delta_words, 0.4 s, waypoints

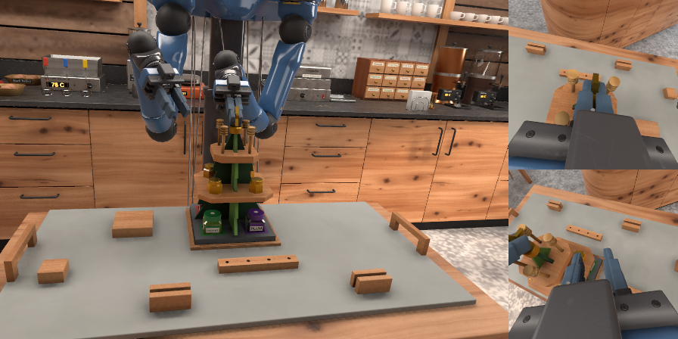R -171 199 928, 53 62 -58, -73 0 -68, 31. L -30 215 972, 19 53 -83, -98 0 -22, 8. Base. Camera 541, 3 34 94, 100 -8 0

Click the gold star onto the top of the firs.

R right 1 tipaway 0 L down 1 near 1 tipaway 0 open 18 B501499500
